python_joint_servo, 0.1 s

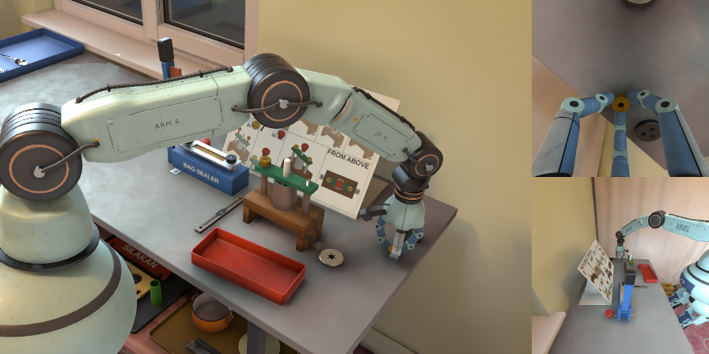R joints 36 68 50 6 55 -60, 518 -401 761, 0 0 -100, 93 37 0, 21, tips 0 -19 146, 16 10 146, -15 8 146. Torso joints 273. Base. Camera -400 -683 1586, 67 47 -58, 60 -80 5
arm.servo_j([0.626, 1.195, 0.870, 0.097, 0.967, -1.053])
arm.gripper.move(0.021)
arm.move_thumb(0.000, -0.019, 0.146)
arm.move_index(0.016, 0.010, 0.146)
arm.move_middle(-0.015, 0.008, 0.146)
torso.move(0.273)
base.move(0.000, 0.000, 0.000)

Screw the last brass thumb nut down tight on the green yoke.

arm.servo_j([0.620, 1.118, 0.966, 0.097, 0.947, -1.145])
arm.gripper.move(0.006)
arm.move_thumb(0.000, -0.008, 0.141)
arm.move_index(0.002, 0.001, 0.139)
arm.move_middle(-0.003, 0.002, 0.139)
